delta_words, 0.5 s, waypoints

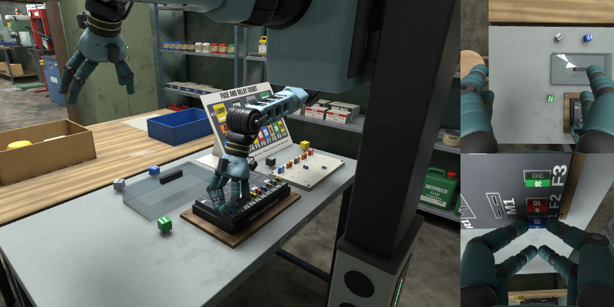R -14 414 644, -21 93 -31, 76 -4 -65, 18, tips 18 -17 129, 19 17 130, -19 8 128, -19 -7 128. L -286 124 665, -34 89 30, 67 0 74, 112, tips 19 66 131, 19 -66 131, -19 -66 131, -19 66 131. Base. Camera 491, 0 38 92, 100 0 0

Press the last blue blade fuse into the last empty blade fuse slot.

R left 10 up 18 away 10 tipaway 0 open 6t501497502i500504501m500511503r500488503 L right 1 B500500500
